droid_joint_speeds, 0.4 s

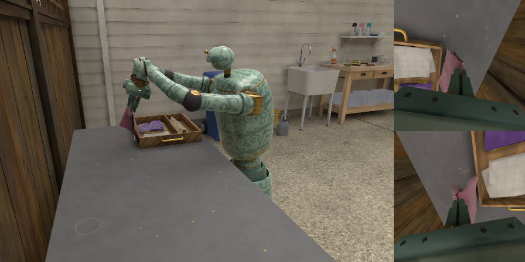R joints 120 12 -77 66 119 -115 1, 678 -58 210, 34 7 -94, -94 0 -34, 3. L joints 114 10 -66 67 115 -125 5, 675 51 210, 34 -8 -94, 94 -1 34, 4. Torso joints 162. Base. Camera 794 1404 563, -30 -90 -33, -95 32 0

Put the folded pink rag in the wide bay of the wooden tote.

[0.00, 0.00, 0.00, 0.00, 0.00, 0.00, 0.00, 0.97, 0.00, -0.01, 0.00, -0.01, 0.00, 0.00, 0.00, 0.97, 0.000, -0.005, -0.083, 0.000]
